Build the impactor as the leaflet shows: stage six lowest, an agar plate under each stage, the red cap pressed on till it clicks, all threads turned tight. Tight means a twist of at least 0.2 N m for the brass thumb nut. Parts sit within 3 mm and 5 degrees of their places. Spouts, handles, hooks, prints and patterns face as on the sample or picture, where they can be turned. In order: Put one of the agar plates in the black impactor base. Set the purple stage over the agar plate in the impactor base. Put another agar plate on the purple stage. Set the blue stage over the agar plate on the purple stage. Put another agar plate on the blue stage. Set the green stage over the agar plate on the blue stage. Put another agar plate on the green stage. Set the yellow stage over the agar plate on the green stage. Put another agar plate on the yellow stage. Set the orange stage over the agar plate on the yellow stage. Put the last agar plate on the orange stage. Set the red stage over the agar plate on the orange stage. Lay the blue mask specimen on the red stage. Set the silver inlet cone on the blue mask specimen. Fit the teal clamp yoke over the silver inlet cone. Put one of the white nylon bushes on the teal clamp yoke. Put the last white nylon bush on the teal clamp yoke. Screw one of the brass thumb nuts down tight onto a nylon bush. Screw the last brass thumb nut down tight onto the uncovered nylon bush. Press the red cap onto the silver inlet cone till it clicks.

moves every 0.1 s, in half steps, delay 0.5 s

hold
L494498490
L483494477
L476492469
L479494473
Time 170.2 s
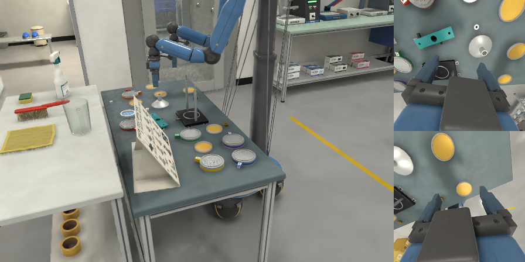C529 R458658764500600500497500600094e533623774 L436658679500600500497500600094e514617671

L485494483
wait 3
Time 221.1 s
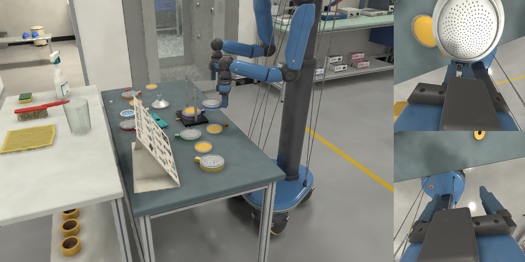C529 R524675723499600500467500594094e602628737 L530682650500600499523501597017e608631632

L470504538502464502500
L465506524500468500500
L452506504500476500500
L441504489500488502500
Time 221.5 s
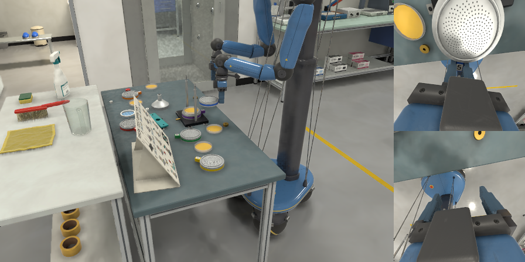C529 R524675723499600500467500594094e602628737 L527683666500600499496501600017e601630636

L437502479500496502500
L435502475
L445502479
L459500486
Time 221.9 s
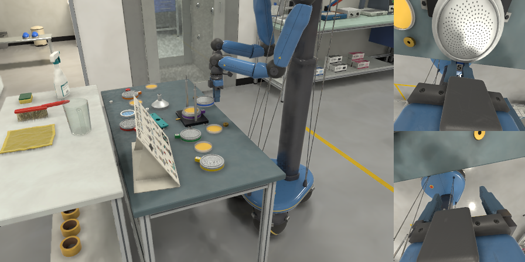C529 R524675723499600500467500594094e602628737 L519684673501600499470501595017e593628640

L480500493
L494498498
hold
hold
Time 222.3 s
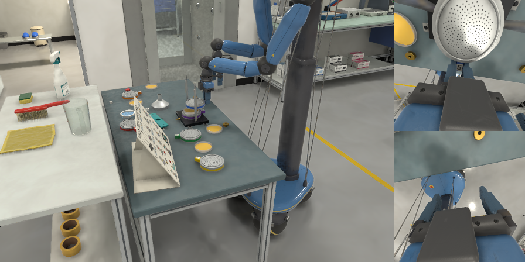C529 R524675723499600500467500594094e602628737 L505685669501600500466500594017e582624642

L500512500500500502500
L498526500
L500526500500500502500
L500520502
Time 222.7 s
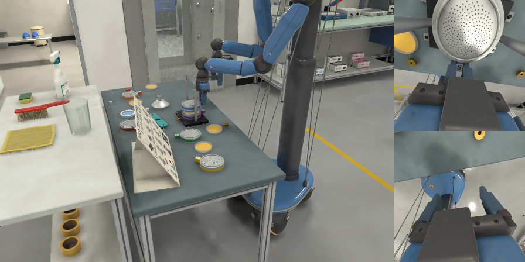C529 R524675723500600500467500594094e602628737 L501686667500600500467500594017e577622643

L502518502
L500514500
L500508500
hold
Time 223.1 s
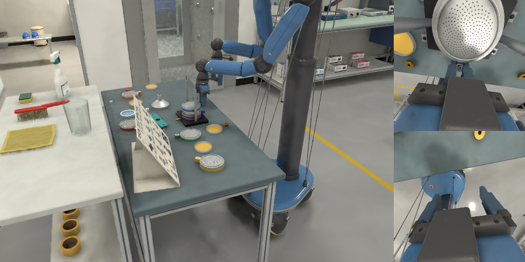C529 R524675723500600500467500594094e602628737 L501690667500600500467500594017e577622643

hold
hold
L500500500500500500517
hold
